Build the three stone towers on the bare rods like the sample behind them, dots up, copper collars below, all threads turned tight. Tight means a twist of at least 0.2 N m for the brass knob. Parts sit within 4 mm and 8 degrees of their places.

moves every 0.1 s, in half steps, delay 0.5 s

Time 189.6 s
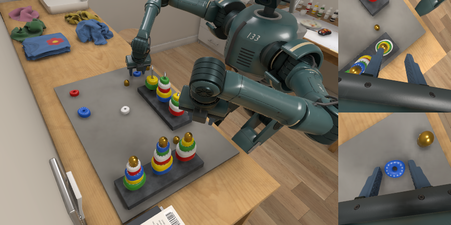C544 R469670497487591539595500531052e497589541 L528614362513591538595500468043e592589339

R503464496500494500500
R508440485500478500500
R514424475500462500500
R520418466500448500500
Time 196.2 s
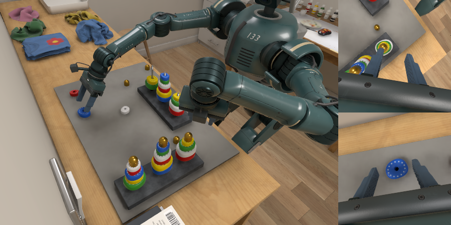C544 R421660423456583467441500581067e497606495 L528614362513591538595500468043e592589339

R500514500
R500530500
R500540500
R500538500
R500530500
R500518500501500502460
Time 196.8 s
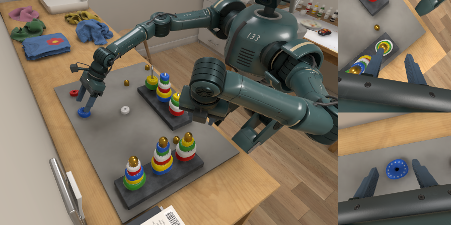C544 R421660423455583467441500581067e497606495 L528614362513591538595500468043e592589339

R502510499501500502460
R500502500500500500460
R500500500500500500460
R500500500500500500490
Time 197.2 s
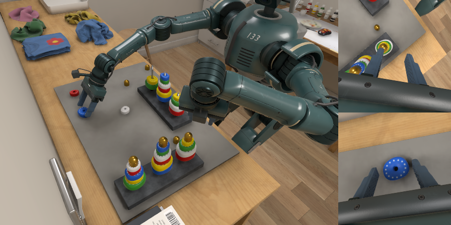C544 R421668423455583467441500581067e498610494 L528614362513591538595500468043e592589339

R500500500500500500490
R500498500500500500490
R501484502
R506464503
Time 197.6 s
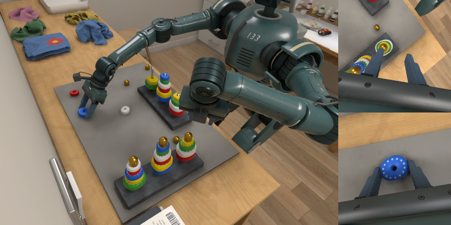C544 R421670423455583467441500581053e498611493 L528614362513591538595500468043e592589339

R525442514500504500500
R545430524500506500500
R563424537499508498500e484418581
R578428544499510498500e493422583
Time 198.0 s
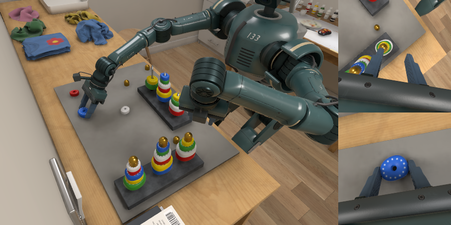C544 R421670423455583467441500581052e498611493 L528614362513591538595500468043e592589339

R588430550502512499500e502426580
R593434550502512499500e509438577
R595436554499512498500e515440569
R597440554499512498500
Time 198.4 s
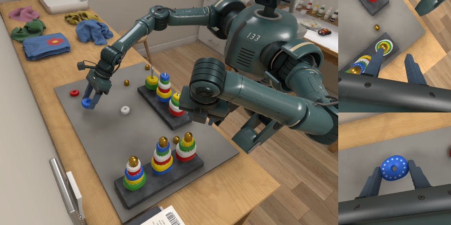C544 R428657426453583468443499582052e495602503 L528614362513591538595500468043e592589339

R600442555501512497500
R600446555502514499500
R595452554502514499500
R588460550502512499500e523466538
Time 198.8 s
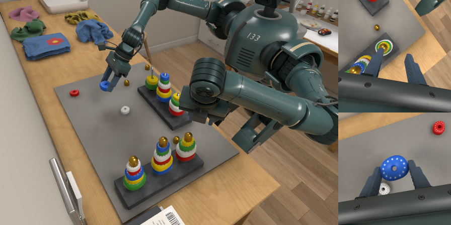C544 R447643437451583472450500587052e495586520 L528614362513591538595500468043e592589339

R571474539502508499500e519472526
R545490526500506500500
R523500513
R509502504
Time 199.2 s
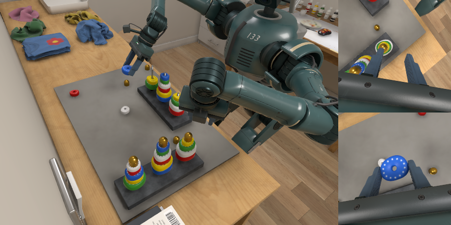C544 R468631449449583477459500591052e499576534 L528614362513591538595500468043e592589339

hold
hold
hold
R506502503
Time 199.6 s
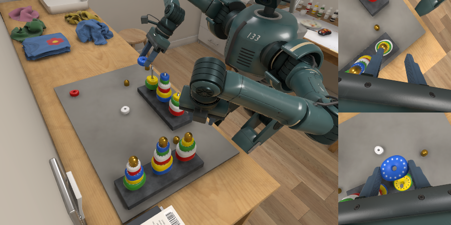C544 R481627456447583480464500593052e503571540 L528614362513591538595500468043e592589339

R516504509
R526504515500498500500
R532506517
R527508513
R518510508500498500500
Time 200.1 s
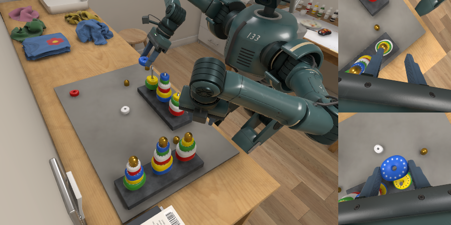C544 R482627456448583480464500593052e503571540 L528614362513591538595500468043e592589339

R510514506
R504520503
R502522499
R500524500e497504495
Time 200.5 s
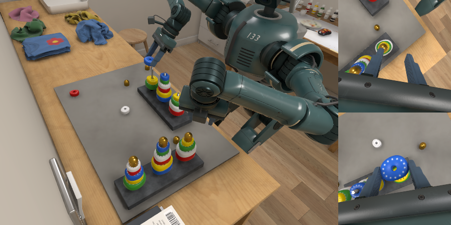C544 R488629459448583479463500593052e503571543 L528614362513591538595500468043e592589339

R501534502e494508494
R500542500e491516491
R502552499e487524489
R503552501e487526489
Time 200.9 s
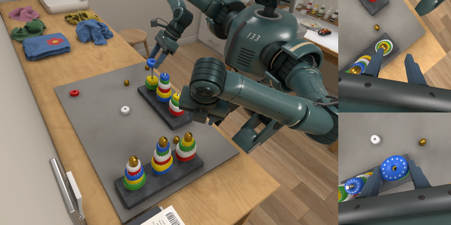C544 R489632460448583479462500593052e503572543 L528614362513591538595500468043e592589339

R503540501e490522490
R500526500499500498510e494512494
R500512500e499504498
Re500502500
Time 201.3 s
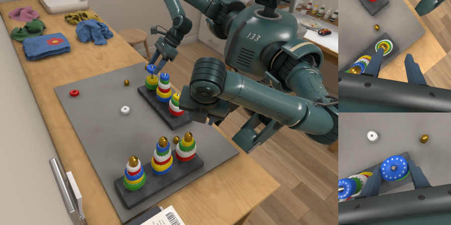C544 R489640460448583479462500593052e502575542 L528614362513591538595500468043e592589339

hold
hold
hold
R500482500
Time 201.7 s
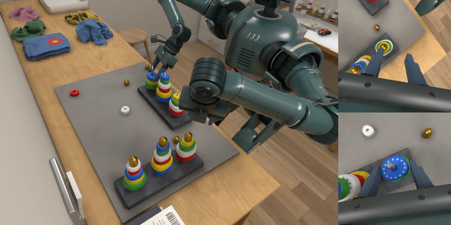C544 R489648460448583479463500593062e500579540 L528614362513591538595500468043e592589339

R497462499
R483450498501500502500
R460452497
R424470493498502505500
R391494491497502506485e499508503
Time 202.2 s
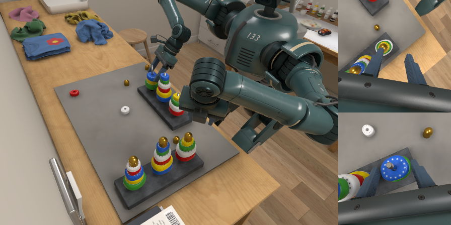C544 R490648460448583479463500593062e499579540 L528614362513591538595500468043e592589339

R374516490497502506500
R372526489498502508500
R372534489498502508500
R372538489498502508500e482530467
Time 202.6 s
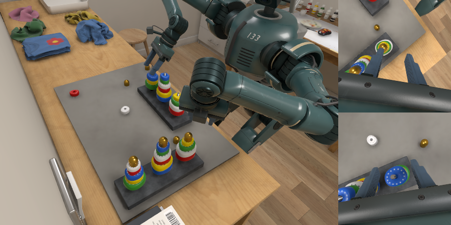C544 R484638459447582479463500593062e501576542 L528614362513591538595500468043e592589339

R372542489498502508500
R374544490497502506500
R376546489498502505500
R378546488498500505500
